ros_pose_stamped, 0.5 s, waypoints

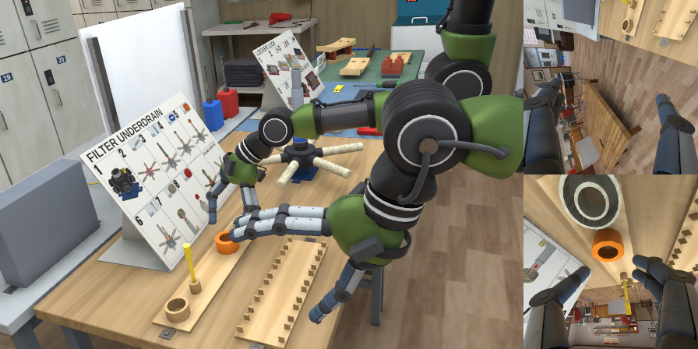R 555 -127 73, 22 48 -85, -92 39 -1, 60, tips 0 -39 146, 12 38 146, -12 38 147. L 356 224 246, 83 1 -56, -56 0 -83, 126, tips 0 75 145, 12 -74 147, -12 -74 147. Base. Camera 257 630 590, 24 -86 -45, -97 -22 -10
right_pose: {position: {x: 0.5545, y: -0.1266, z: 0.0731}, orientation: {x: -0.532, y: 0.801, z: 0.146, w: 0.232}}
right_gripper: {position: 0.0598}
right_thumb: {thumb_x: 0.0000, thumb_y: -0.0387, thumb_z: 0.1458}
right_index: {index_x: 0.0115, index_y: 0.0382, index_z: 0.1463}
right_middle: {middle_x: -0.0115, middle_y: 0.0381, middle_z: 0.1470}
left_pose: {position: {x: 0.3558, y: 0.2243, z: 0.2456}, orientation: {x: -0.626, y: 0.623, z: -0.330, w: 0.334}}
left_gripper: {position: 0.1261}
left_thumb: {thumb_x: 0.0000, thumb_y: 0.0752, thumb_z: 0.1454}
left_index: {index_x: 0.0115, index_y: -0.0740, index_z: 0.1466}
left_middle: {middle_x: -0.0115, middle_y: -0.0740, middle_z: 0.1466}
base: {forward: 0.0000, left: 0.0000, turn_left: 0.000}

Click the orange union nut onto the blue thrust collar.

right_pose: {position: {x: 0.5570, y: -0.1269, z: 0.0343}, orientation: {x: -0.532, y: 0.801, z: 0.146, w: 0.234}}
right_thumb: {thumb_x: 0.0000, thumb_y: -0.0389, thumb_z: 0.1458}
right_index: {index_x: 0.0115, index_y: 0.0382, index_z: 0.1462}
right_middle: {middle_x: -0.0115, middle_y: 0.0385, middle_z: 0.1470}
left_pose: {position: {x: 0.3559, y: 0.2242, z: 0.2456}, orientation: {x: -0.626, y: 0.623, z: -0.330, w: 0.334}}
left_index: {index_x: 0.0115, index_y: -0.0741, index_z: 0.1465}
left_middle: {middle_x: -0.0115, middle_y: -0.0741, middle_z: 0.1465}
